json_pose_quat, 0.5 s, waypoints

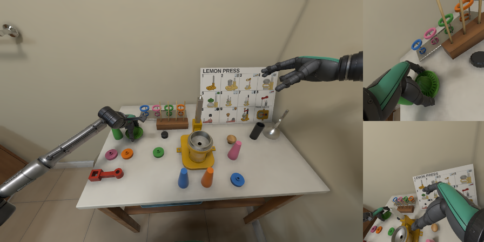R 517 -325 342, 14 82 -56, 98 -18 -1, 94, tips 15 -8 124, 24 101 126, 6 101 125, -10 40 66, -21 39 60. L 616 191 28, 2 1 -100, -100 0 -2, 80, tips 16 0 125, 23 -96 127, 6 -94 125, -10 -40 63, -21 -39 57. Base. Camera 150 -7 524, 73 -7 -68, -8 -100 1
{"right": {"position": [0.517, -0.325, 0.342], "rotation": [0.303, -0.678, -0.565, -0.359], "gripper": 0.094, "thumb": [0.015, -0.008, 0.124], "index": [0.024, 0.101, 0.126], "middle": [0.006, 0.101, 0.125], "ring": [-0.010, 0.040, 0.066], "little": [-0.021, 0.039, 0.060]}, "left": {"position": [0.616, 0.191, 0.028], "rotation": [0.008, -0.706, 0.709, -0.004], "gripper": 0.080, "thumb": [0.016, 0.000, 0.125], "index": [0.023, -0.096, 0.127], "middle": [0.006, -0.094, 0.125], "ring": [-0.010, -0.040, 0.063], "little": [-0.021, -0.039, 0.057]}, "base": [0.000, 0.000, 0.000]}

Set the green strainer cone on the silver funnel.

{"right": {"rotation": [0.300, -0.676, -0.571, -0.356], "thumb": [0.015, -0.009, 0.124], "ring": [-0.010, 0.040, 0.065]}, "left": {"position": [0.616, 0.191, 0.033], "gripper": 0.066, "thumb": [0.016, -0.015, 0.126], "index": [0.023, -0.093, 0.128], "middle": [0.006, -0.080, 0.124], "ring": [-0.010, -0.041, 0.058], "little": [-0.021, -0.040, 0.053]}}
